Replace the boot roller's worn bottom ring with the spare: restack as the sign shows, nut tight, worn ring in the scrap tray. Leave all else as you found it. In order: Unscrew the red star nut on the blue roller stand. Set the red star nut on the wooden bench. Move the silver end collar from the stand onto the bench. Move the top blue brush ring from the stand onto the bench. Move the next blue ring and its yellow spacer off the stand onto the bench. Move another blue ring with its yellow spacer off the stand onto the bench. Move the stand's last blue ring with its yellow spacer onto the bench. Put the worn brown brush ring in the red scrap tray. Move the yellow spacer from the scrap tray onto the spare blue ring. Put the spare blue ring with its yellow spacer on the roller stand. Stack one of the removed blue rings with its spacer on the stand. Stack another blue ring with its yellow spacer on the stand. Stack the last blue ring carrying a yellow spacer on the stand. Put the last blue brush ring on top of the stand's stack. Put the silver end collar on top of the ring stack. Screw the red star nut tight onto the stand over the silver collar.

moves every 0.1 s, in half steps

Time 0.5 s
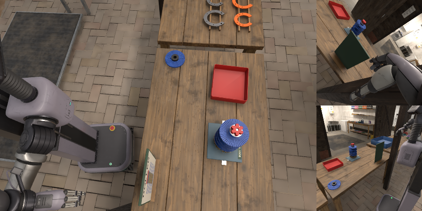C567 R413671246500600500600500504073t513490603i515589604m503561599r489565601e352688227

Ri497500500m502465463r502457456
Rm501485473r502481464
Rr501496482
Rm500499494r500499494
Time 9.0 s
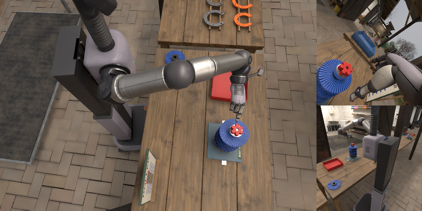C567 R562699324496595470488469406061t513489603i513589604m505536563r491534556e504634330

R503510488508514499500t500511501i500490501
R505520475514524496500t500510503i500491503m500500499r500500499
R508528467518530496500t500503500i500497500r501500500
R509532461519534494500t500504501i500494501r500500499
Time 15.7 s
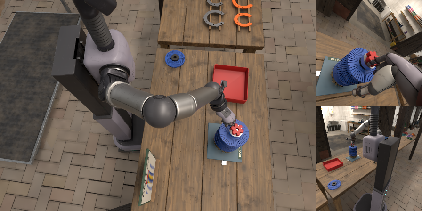C567 R556720320501600500569500428046t513498604i515575607m505537563r492534555e490632300

R509500457500514500500i496504499
R526498465500514500500i498508499
R539500475498512500500i499510498
R551500488498512500500i500514497
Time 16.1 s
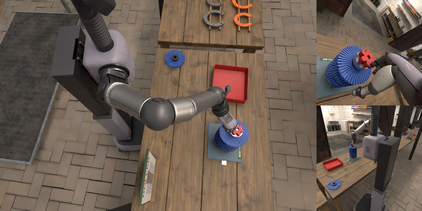C567 R557720314500600500563500422043t513498604i510569607m505537562r492534555e490633299

R559500507500510500500i501518496
R560500529500508500500i502517496
R544500545500510500500i504508498
R518496550500510500500
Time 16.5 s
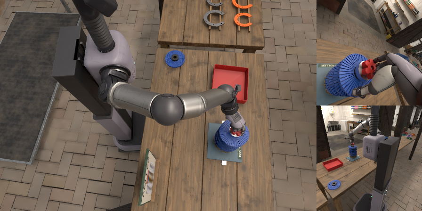C567 R566720316500600500558500419054t513498604i510591602m505537563r492534555e495635304

R496496547500510498500i504498501
R481496541500510500500i503495502
R470498532500512500500i501492503
R460498519500512500500i499490504
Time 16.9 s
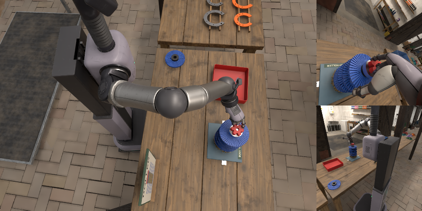C567 R565720322500600500553500415055t513498604i518594602m505537563r492534555e498634309

R452498504500512500500i496488504
R454498483500514500500i494488503
R465500464500514500500i494492501
R482502454500514502500i494498500
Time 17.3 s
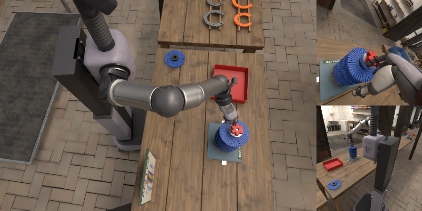C567 R558720322501600500548500412046t513498604i515576607m505537563r492534555e495632307

R502500451500514502500i496503499
R519500457500514500500i497508498
R534500468498512500500i498511498
R548500480498512500500i500515497
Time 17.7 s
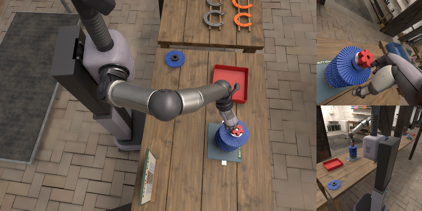C567 R558720316500600500541500409044t513498604i510571607m505537563r492534555e495634305

R560500497500510500500i501516497
R561500519500508500500i503511497
R544500535500510500500i504505499
R523498544500510500500i504500501
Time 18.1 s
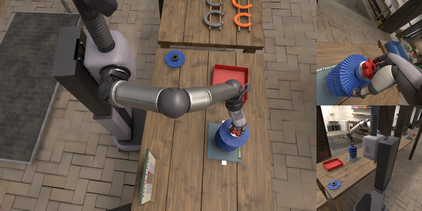C567 R568720316500600500535500406054t513498604i511591602m505537563r492534555e500637310

R505496546500510500500i503496502
R489496544500510500500i502493503
R474498539500510500500i501489503
R463498527500512500500i499487504
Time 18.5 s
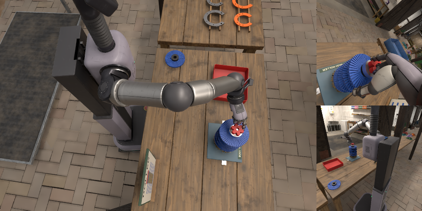C567 R568720323500600500530500405055t513498604i518593603m505537563r492534555e502637315

R453498510500514500500i495486504
R452498490500514500500i494490502
R462500472500514500500i494494500
R477500460500514500500i495500499
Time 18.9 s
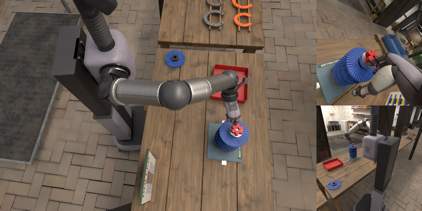C567 R562719324501600500524500403045t513498604i514574607m505537563r492534555e500635314

R493500455500514500500i497504499
R509500455500514502500i498508499
R527500456500512502500i499512498
R542502467500512500500i501514498
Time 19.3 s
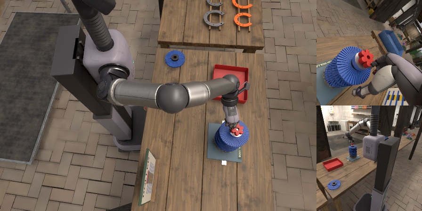C567 R561719318500600500516500401043t513498604i510570607m505537562r492534555e500636311

R558502481500510498500i501517497
R567502502500508498500i503513497
R553500524500510500500
R531496539500510500500i504501501
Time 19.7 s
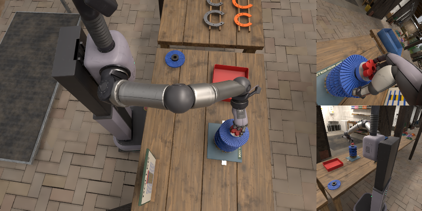C567 R570720316500600500509500400054t513498604i511591603m505537563r492534555e504641315

R513496545500510500500i504497502
R495496543500510500500i503494503
R483498540500510500500i500490504
R468498532500512500500i499488504
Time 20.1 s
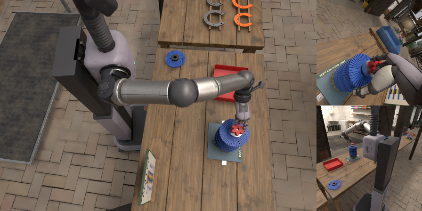C567 R572719322501600500504500400055t513498604i520593603m505537563r492534555e506642320

R454498520500514500500i495486504
R450498500500514500500i493489502
R455500479500514500500i494494500
R467500462500514502500i495500499
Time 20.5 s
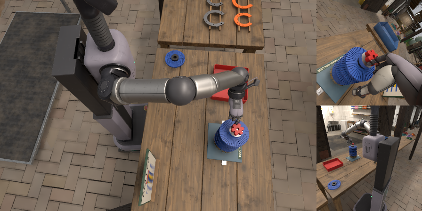C567 R565719325501600500498500400045t513498604i515575607m505537563r492534555e505640319

R482500454500514502500i496504499
R500500450500514502500i496508498
R518500449500514500500i498511498
R535502456500512500500i500514498
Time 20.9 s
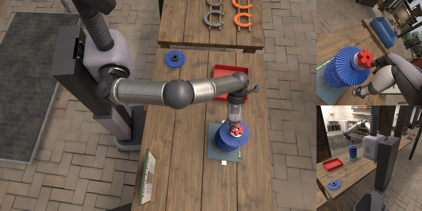C567 R563719319500600500490500400045t513498604i510573606m505537563r492534555e504640316

R550502466500508498500i501514497
R541502473500506500500i502507498
R510498469i503503499
R486494467i502499501
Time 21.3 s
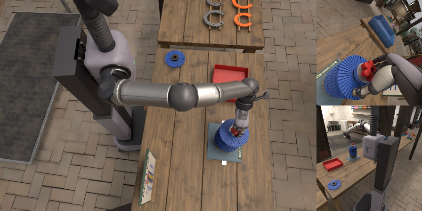C567 R570719313500600500486500401052t513498604i511587603m505537563r492534555e506644316

R479492474i502495502
R486496486i501493502
hold
hold
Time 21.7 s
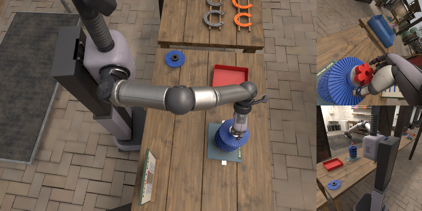C567 R567719309500600500485500401049t513498604i513582605m505537563r492534555e504643314

hold
R498498502500496500500t500506500i500496500
R498498500500492500500
R498500502500488500500t500506500i500496500
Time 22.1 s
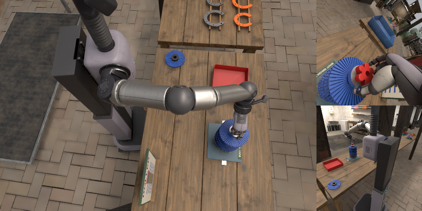C567 R567719309500600500487500401043t513502604i513578606m505537563r492534555e504643313

R498498502500486500500t500506500i500496500
Rt500505500i500496500
Rt500505500i500496500
Rt500504500i500496500
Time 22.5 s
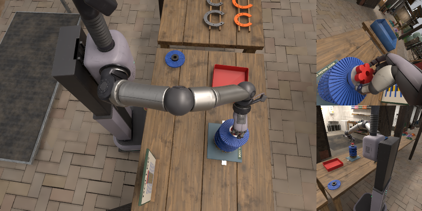C567 R567719309500600500493500400035t513508604i513573606m505537563r492534555e504642313

Rt500504500i500496500
Rt500504500i500496500
Rt500504500i500496500
Rt500504500i500496500
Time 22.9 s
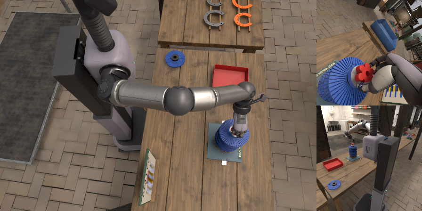C567 R567719309500600500493500400028t513513604i513568606m505537563r492534555e503642312

Rt500503500i500495500
Rt500504500i500495500
R498498502498494498500t500501500i500499500
R498498502498464498500t501508499i501492499m500500499r500500499
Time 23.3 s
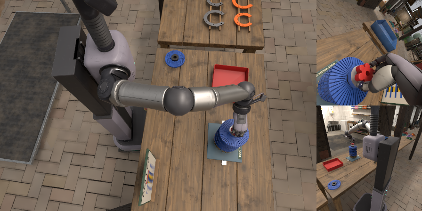C567 R567719309500600500495500400025t513514604i513566606m505537562r492534555e503642312

R498498502500432500500t501515497i501485497m500500497r500500497
R498498500500406500500t501517497i502483497
R498498500500394500500t501510499i501491499m500500497
R498498502500390500500t501512498i501490498m500500497r500500498
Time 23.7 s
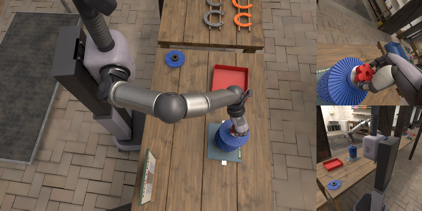C567 R567719309500600500544500410023t512515604i513563605m505537559r492534552e497637305

R497496504500394500500t502515497i501488497r500500498
R497486504500424498500t502517497i502486497m500500497r500500498
R497474504500458498500t502519496i502484496r500500498
R498454504i502483496m500500498r500500498
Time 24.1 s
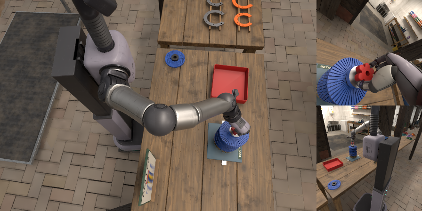C567 R567717309500600500576500435022t513516604i513563605m505537556r492534550e490636296

R499440506m500500498r500501498
R491430513m500500498
R479430525
R458450549
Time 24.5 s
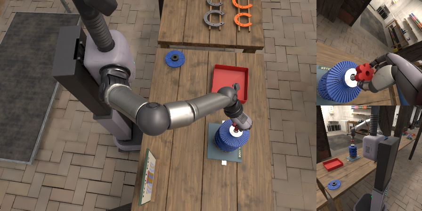C567 R566706311501600501577500436022t513516604i513563605m505537554r492535548e485632295

R440478574m500501499r500501499
R434518584
R435554580
R446590567
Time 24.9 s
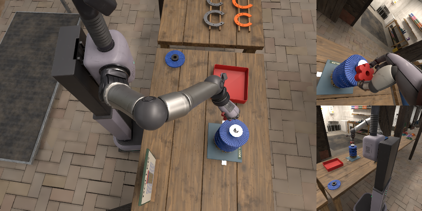C567 R555710324501600500577499436022t513516604i513563605m505538553r492536547e484628298

R454612556500502502500
R460626549
R463632547
R463634547
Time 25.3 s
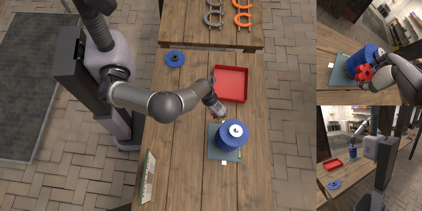C567 R549730331500600500576500435022t513516604i513563605m505538553r492536547e494633304

R463634547
R463632547
R463632547
R465632544500502500500e556606548
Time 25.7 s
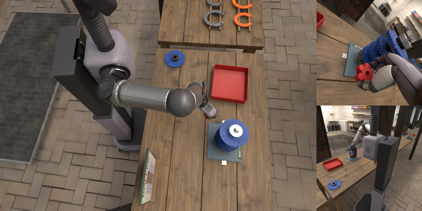C567 R543752338500600500576500435022t513516604i513563605m505538553r492536547e505645312

R467632542
R472630534
R479622525
R488600514
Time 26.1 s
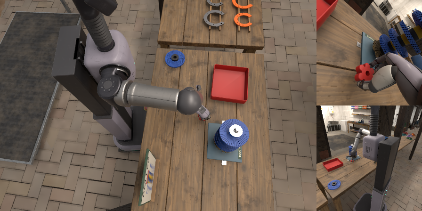C567 R539773343500600500575500434022t513516604i513563605m505538553r492536547e512663320

R493574507
R496542502
hold
hold
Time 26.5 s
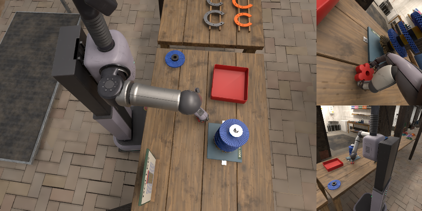C567 R539780344500600500575500434022t513516604i513563605m505538553r492536547e513672323

R498500502
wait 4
R500502502
hold
hold
hold
Rt501510499i500491499
R500500500t501500500i500499500
Rt500498500i500501500
R500494500t500498500i500502500
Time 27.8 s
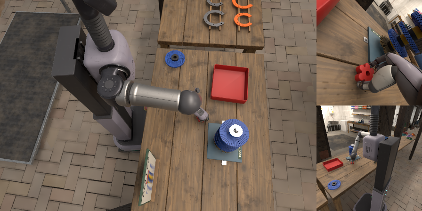C567 R539781344500600500575500434024t513514604i513564605m505538553r492536547e513672323

R498472500t500497500i500503500
R498442498502502498500t500492500i500508500m500499502r500499502
R496408480505508493500t500484500i500517500m500499506r500499504
R493388461511516489500t500484500m500498506r500498505
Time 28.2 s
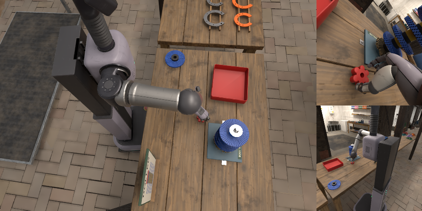C567 R539773343501600501575500433037t512506605i513574606m505537555r492535549e512665321

R490384435516524482500m500499506r500499505e450410401
R486388419519530478500t500496500m500500504r500500504e432422385
R486394413521534475500r500500503
R490396413521536473500
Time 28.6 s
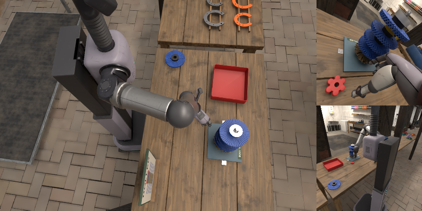C567 R538755331513599510564499423052t512495605i513583605m505536561r492534555e503652303

R498398420521538471500m500500501
R507398425519538470500
R520396429516538468500
R530396432514538468500
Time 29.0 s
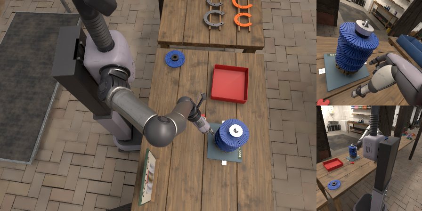C567 R540738318532593516546500411052t512496605i513583605m505536562r492534555e487644288

R539396437512536468500
R548404444510536469500
R560426461507530473500
R574456475506524479500
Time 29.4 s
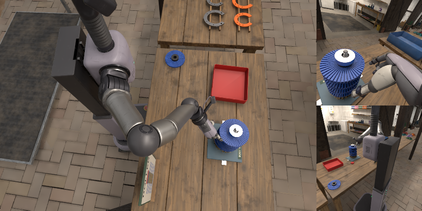C567 R548722308550585514527500404052t512496605i513583605m505536562r492534555e478641283

R586492494502514486500
R590522507
R578532515
R562528515
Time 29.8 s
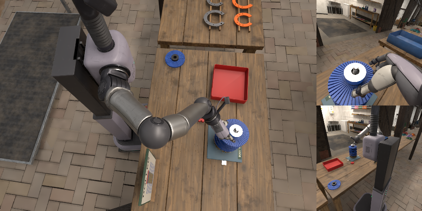C567 R562723308556582512521500402052t512496605i513583605m505536562r492534555e487642289

R537518510
R517508506
hold
hold
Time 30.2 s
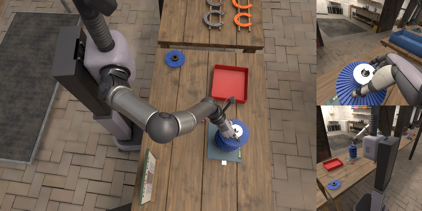C567 R567726309556582512521500402052t512496605i513583605m505536562r492534555e491643292

hold
Rt500503500i500496500
Rt500511500i500488500
hold
Rt500509500i500489500
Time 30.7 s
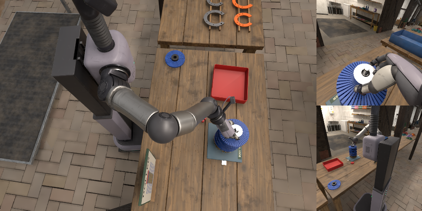C567 R567726309556582512521500402036t512505605i513572605m505536562r492534555e491644292

Rt500509500i500491500
Rt500509500i500496500
Rt500501500i500497500
Rt501506499i501491499m500500498r500500498
Rt501512499i501484498m500500497
Rt501513499r500500497
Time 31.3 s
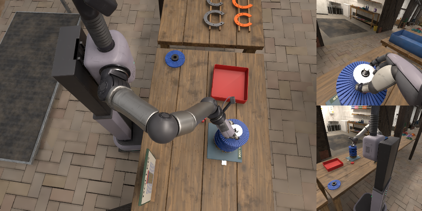C567 R567726309556582512521500402031t512508605i513568605m505536561r492534554e491644292

R498494502t501516498i501482497m500500497
R498472502500498500500m500500497r500500498e484494488
R498446502500494500500r500500498
R497414504500488500500m500500497r500500498
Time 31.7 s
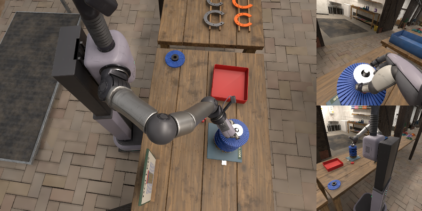C567 R567723309556582513522500403031t512509605i512567605m505536557r492534551e489643291

R495396513500484500500
R494404535500484500500m500500498r500500498
R493424561500486500500
R491458592500486500500m500501498r500501498
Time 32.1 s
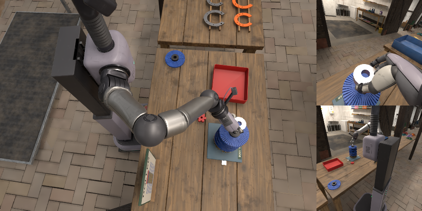C567 R566708313555582518530500405031t512508605i512567605m505536555r492534549e483636289

R489488614500488500500
R488524618500488500500
R487556610500488500500
R488590588500488500500t500516498r500501499
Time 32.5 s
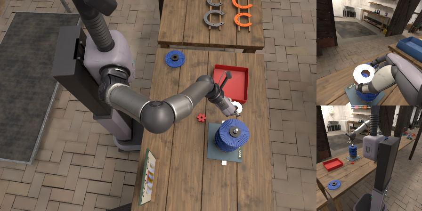C567 R565708329554582521536500407032t512508605i512567605m505537553r492535548e490633298

R491612563500488500500
R494626547500490500500e567570538
R495632539500490500500
R494634535500490500500
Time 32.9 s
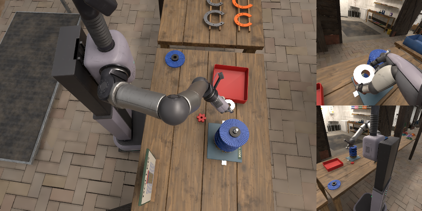C567 R563729340552582524542499409032t512508605i512567605m505537553r492536547e501643306

R494634533500488500500
R494634533500488500500
R494634533500490500500
R494634533500490500500
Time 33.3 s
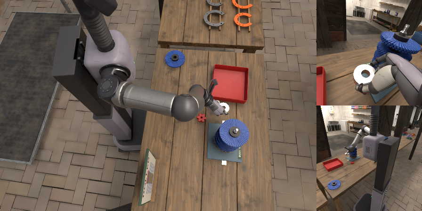C567 R563751345551582527548499412032t512508604i512567605m505537553r492536547e509658313

R494634533502490500500
R495628527
R496618517500494500500
R495594509
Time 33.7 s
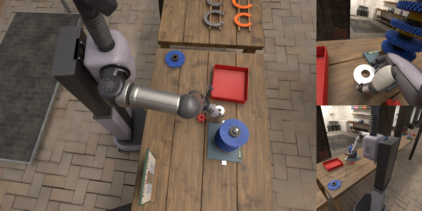C567 R562772350549582530552500414032t512508604i512567605m505537553r492536547e512675321

R497568504
R496538502
hold
hold
